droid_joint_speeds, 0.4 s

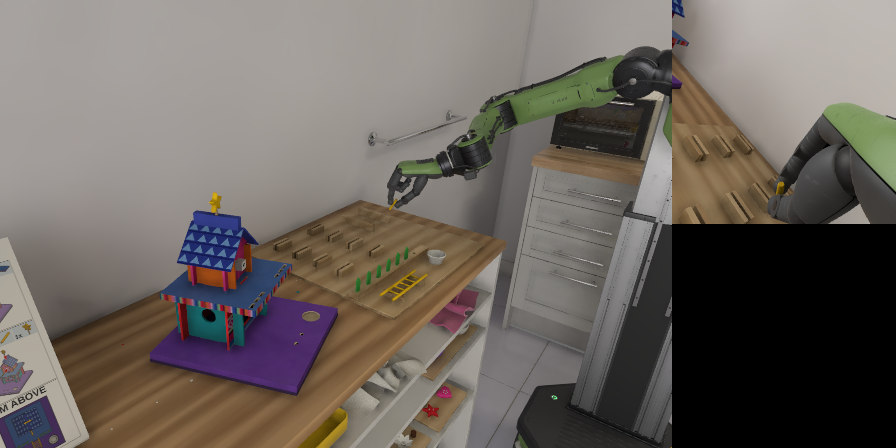R joints -14 66 107 -72 88, 449 -576 1021, 22 -37 -90, 48 -76 43, 0, tips 15 38 124, 16 55 125, 6 44 69, -10 41 62. Torso joints 796. Base. Camera 1447 -15 1439, -74 -55 -39, -61 79 3

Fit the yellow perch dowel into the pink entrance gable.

[-0.16, 0.31, 0.04, 0.21, -0.32, 1.00, 0.000, 0.000, 0.000, 0.000, 0.000, 0.000, 0.000, 0.000, 0.000, 0.000, 0.000, 0.000, 0.000, 0.000, 0.000, 0.000]
